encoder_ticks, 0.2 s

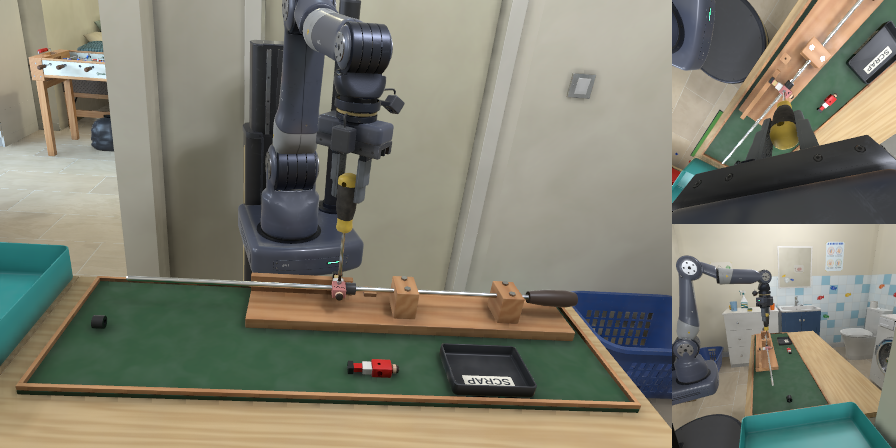R joints 0 18 74 0 89 -132, 474 -2 1036, -1 0 -100, 74 67 -1, 31. Torso joints 386. Base. Camera 1200 -271 1332, -86 30 -42, 29 95 8
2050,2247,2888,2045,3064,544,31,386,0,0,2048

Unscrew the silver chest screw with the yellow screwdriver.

2051,2245,2894,2048,3058,226,21,386,0,0,2048
